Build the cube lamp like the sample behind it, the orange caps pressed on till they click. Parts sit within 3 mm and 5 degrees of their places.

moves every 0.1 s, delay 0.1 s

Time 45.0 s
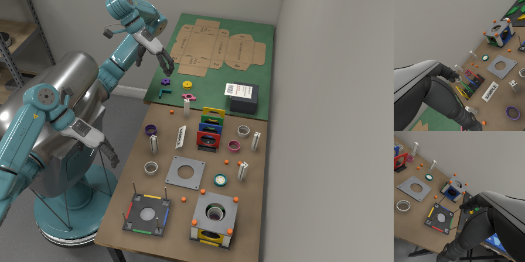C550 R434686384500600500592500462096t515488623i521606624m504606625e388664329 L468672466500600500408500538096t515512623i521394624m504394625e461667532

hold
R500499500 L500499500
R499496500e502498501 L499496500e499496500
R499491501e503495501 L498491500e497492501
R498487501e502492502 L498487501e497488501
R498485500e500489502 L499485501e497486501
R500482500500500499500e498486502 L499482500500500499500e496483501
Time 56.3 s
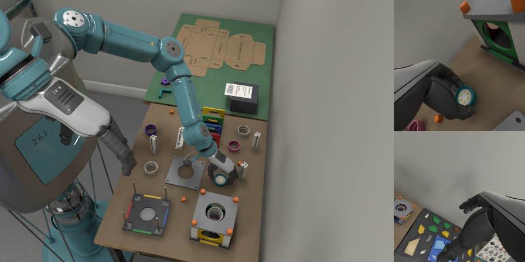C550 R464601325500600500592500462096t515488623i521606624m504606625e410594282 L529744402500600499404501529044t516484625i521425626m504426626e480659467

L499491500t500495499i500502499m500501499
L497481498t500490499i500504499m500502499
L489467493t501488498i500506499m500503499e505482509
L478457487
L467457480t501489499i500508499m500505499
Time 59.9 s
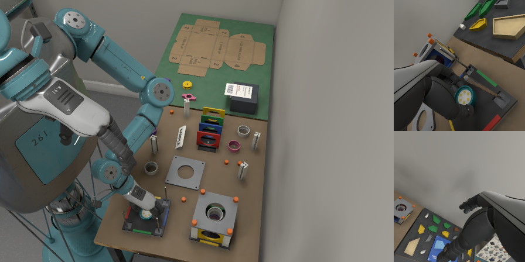C550 R464601325500600500592500462096t515488623i521606624m504606625e410594282 L467740366503600506405501530041t515483624i521427626m504428625e474671433

L501504503493500502500
L501503502495500501500
hold
Lt501492499i499505499m500503499
Li499506499
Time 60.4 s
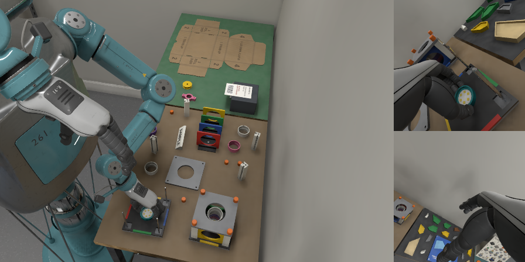C550 R464601325500600500592500462096t515488623i521606624m504606625e410594282 L467741366501600498405501530041t515483624i521427626m504428625e474671437

Lt501494499i499504499
Lt500498500i500502500m500501500
L500501500t500501500i501500500m500499500
Li501499500m500498500
Lt500502500i500498500m500498500
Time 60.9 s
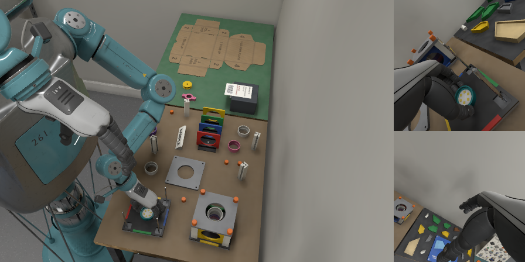C550 R464601325500600500592500462096t515488623i521606624m504606625e410594282 L467741366501600498404501530043t515485624i521426626m504427625e474671437

Lt500502500i500497500m500497500
Lt500506500i500493500m500493500
Lt500508500i500493500m500493500
Lt500504500i500499500m500498500
L499495501t500507500i500497500m500495500
L499485501t500512500i500492500m501489500
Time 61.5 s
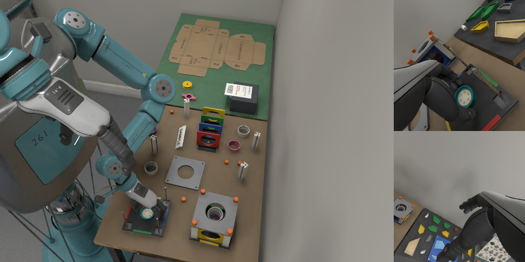C550 R464601325500600500592500462096t515488623i521606624m504606625e410594282 L467741366501600498404501530056t515490624i522419626m504420625e474671437

L501469500500501500500t500507500m500491500e510486501
L501454500t500501500m500495500e514479501
L501444500500502500500e515476501
L502440501e515474501
L503439503501502500500e514472501
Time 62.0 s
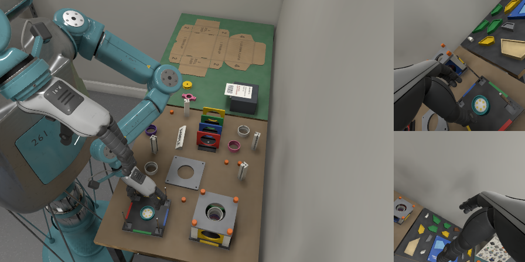C550 R464601325500600500592500462096t515488623i521606624m504606625e410594282 L467719367501600498405501532071t515497624i522411626m504410625e480664438

L505440504501503500500e513471502
L508448508501503500500e512472508
L512459513501502500500e510476515
L520478521500502500500e506483530
L529499530500502501500e501490548
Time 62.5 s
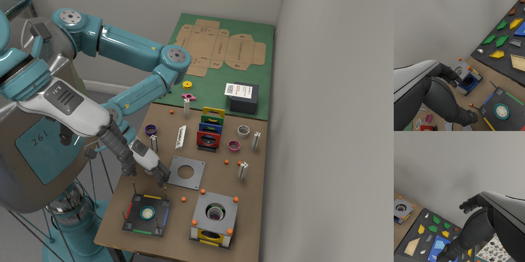C550 R464601325500600500592500462096t515488623i521606624m504606625e410594282 L472692371501600499407501536071t515497624i522411626m504410625e487649442

L536512537500503501500e495493559
L540517541500504500500e489493562
L541518542500503500500e484493559
L541517542500503500500e481491553
L541517542500504500500
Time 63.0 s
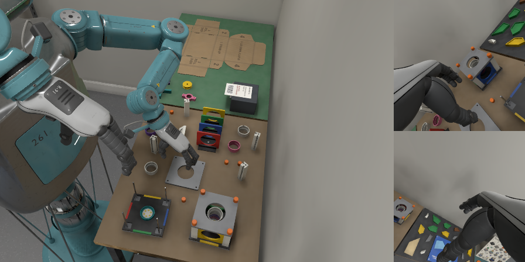C550 R464601325500600500592500462096t515488623i521606624m504606625e410594282 L493699391500600499409500541071t515497624i522411626m504410625e484644471

L542517543500504500500
L542516543500503500500
L541516542500503500500
L541517542500503499500
L541517542500503499500e491492513
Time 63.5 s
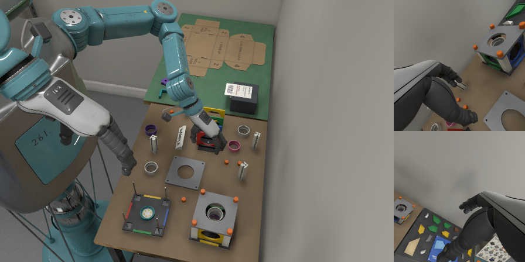C550 R464601325500600500592500462096t515488623i521606624m504606625e410594282 L516708413500600499412500547071t515497624i522411626m504410625e474640492

L541517542500503500500e495494507
L542516542500503500500e499497502
L539520539
L534524535501502499500
L524534525501502499500
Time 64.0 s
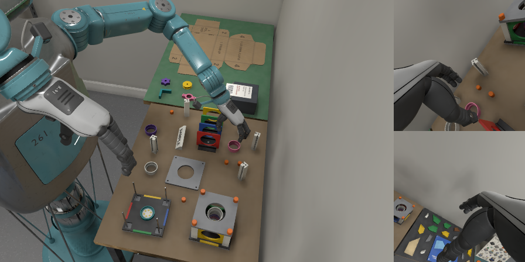C550 R464601325500600500592500462096t515488623i521606624m504606625e410594282 L539718434500600499414500551071t515497624i522411626m504410625e472638495

L515543515500502500500
L507540507
L502528502
L500515500501500499500
hold
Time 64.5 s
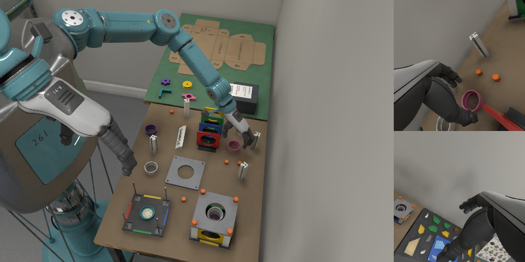C550 R464601325500600500592500462096t515488623i521606624m504606625e410594282 L544736440500600500415500553071t515497624i522411626m504410625e476646488

hold
hold
L500507500t500498500m500501500
L500514500499501500500t500494500i500503500m500505500
L500516500t500494500
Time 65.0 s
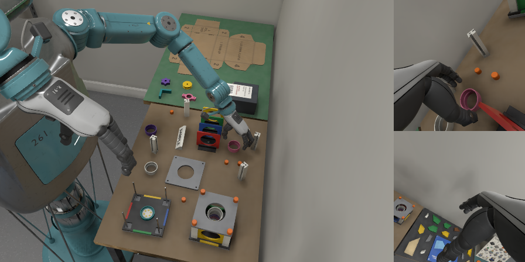C550 R464601325500600500592500462096t515488623i521606624m504606625e410594282 L544738440500600500415500553070t515496624i522411626m504411625e476648486

L500513501t500494500i500504500m500505500
L500509500t500495500i500504500m500505500
L500505500t500495500i500504500m500505500
L500503500t500496500i500504500m500505500
Lt499496500i500505500m500505500
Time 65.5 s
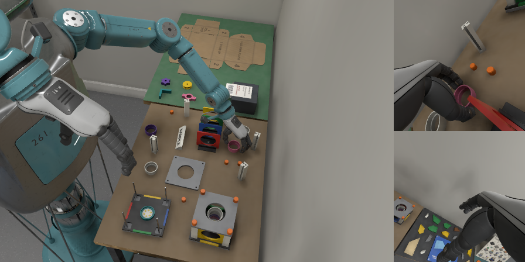C550 R464601325500600500592500462096t515488623i521606624m504606625e410594282 L544744440500600499416500554054t516487624i522417626m504419625e476651484

Lt499496500i500505500m500505500
Lt500496500i500505500m500505500
Lt500496500i500505500m500505500
Lt500501500i500506500m500501500
L500498500i500506500
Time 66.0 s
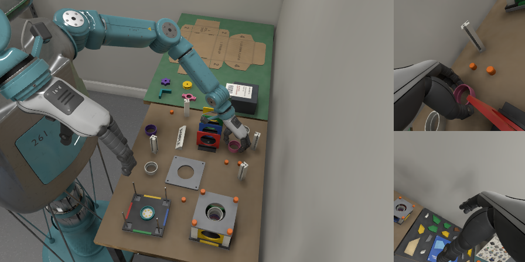C550 R464601325500600500592500462096t515488623i521606624m504606625e410594282 L544744440500600499416501554043t515483624i521424626m504425626e476652483

L500491500t500497499i500502499m500502499
L499480499t501491499i499502499m500503499
L497464497t501487499i499504499m500504499e497477516
L493450493t501488499i499506499
L485447485i500507499m500505499
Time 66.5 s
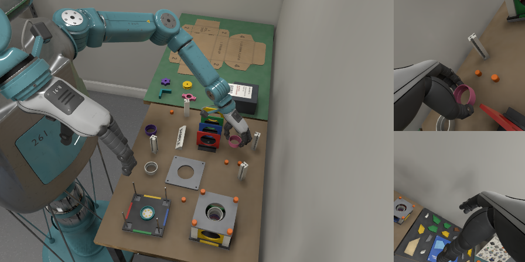C550 R464601325500600500592500462096t515488623i521606624m504606625e410594282 L544732439500600499416501554041t515482624i521426625m504426625e476646488

L476452476500500501500
L467467467
L460482459
L457492455
L456495454500500500500
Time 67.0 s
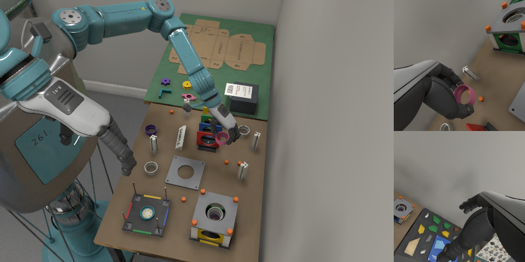C550 R464601325500600500592500462096t515488623i521606624m504606625e410594282 L527714423500600500416500554041t515482624i521426625m504426625e472639496

L456497454e511508485
L455497454e514510479
L456497454e516513473
L456498454
L456497455
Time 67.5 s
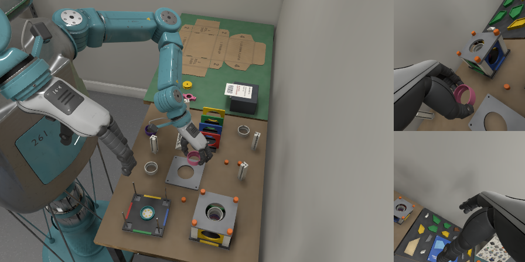C550 R464601325500600500592500462096t515488623i521606624m504606625e410594282 L502712400500600500416501554041t515482624i521426625m504426625e477644486

L455497455
L456497455e513519449
L456497455e511517444
L459499457e505518444
L462502462t499489498e499518448
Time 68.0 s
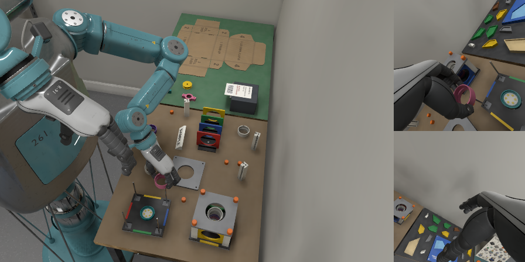C550 R464601325500600500592500462096t515488623i521606624m504606625e410594282 L477710376500600499416500554041t515482624i521426625m504426625e484654461

L473504473e496514462
L484506484e496509478
L493505493
hold
hold
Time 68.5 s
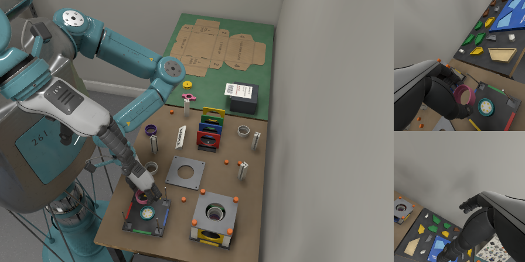C550 R464601325500600500592500462096t515488623i521606624m504606625e410594282 L466712366500600500416500554041t514482624i521426625m504426625e482661444

hold
hold
L500513500499500497500
L500527500498500493500
L499537500498500492500
L499540500497500493500e488518498
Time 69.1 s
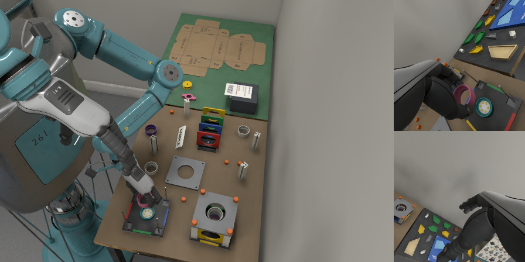C550 R464601325500600500592500462096t515488623i521606624m504606625e410594282 L467720366506600498416506554041t514482624i521426625m504426625e480664444

L499538499498500496500t501489499e490515498
L500532500e491512498
L500521500
L499511500
L498504501
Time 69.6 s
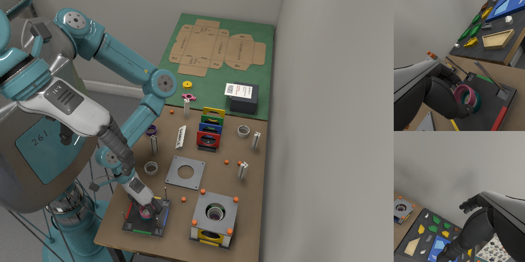C550 R464601325500600500592500462096t515488623i521606624m504606625e410594282 L467736366511599496416512553041t514482625i521426625m504426625e475672444

L498501502
L499502501501500502500
L501503500503500505500
L502504498504500507500
L502503498504500507500
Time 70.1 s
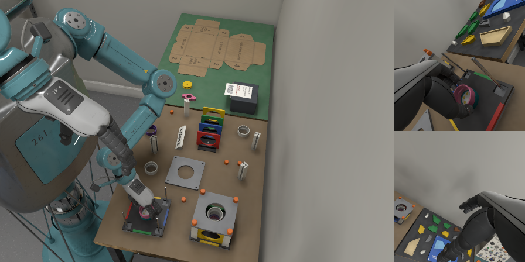C550 R464601325500600500592500462096t515488623i521606624m504606625e410594282 L466738366507600499416506553041t514482625i521426625m504426625e475672444

L502502499503500505500
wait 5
L500501501
hold
hold
hold
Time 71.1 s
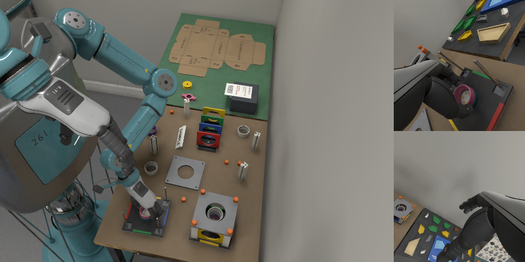C550 R464601325500600500592500462096t515488623i521606624m504606625e410594282 L467738366501600502416500554041t514482625i521426625m504426625e475671443

Lt502489498
hold
hold
L500501500t500495499i500503499m500502499
L500502500t499500500i500501500m500499500
Lt499501500i500499500
